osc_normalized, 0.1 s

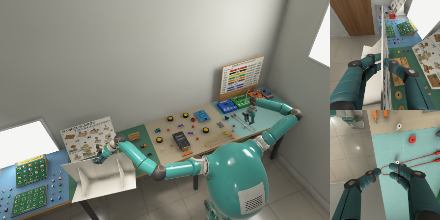R 392 -405 952, 1 1 -100, 100 -4 1, 18, tips 0 -18 145, 12 17 146, -12 18 147. L 287 850 1216, 15 77 -62, 98 -18 2, 0, tips 0 5 145, 12 -10 145, -12 -7 145. Base. Camera -652 612 2305, 73 -19 -66, -33 -94 -8

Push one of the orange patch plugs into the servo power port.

[0.000, 0.000, 0.000, 0.000, 0.000, 0.000, 0.72, 0.000, 0.000, 0.000, 0.000, 0.000, 0.000, 0.000, 0.000, 0.000, 0.000, 0.000, 0.000, 0.000, 0.000, 0.000, 1.00, 0.000, 0.000, 0.000, 0.000, 0.000, 0.000, 0.000, 0.000, 0.000, -0.008, 0.091, 0.000]
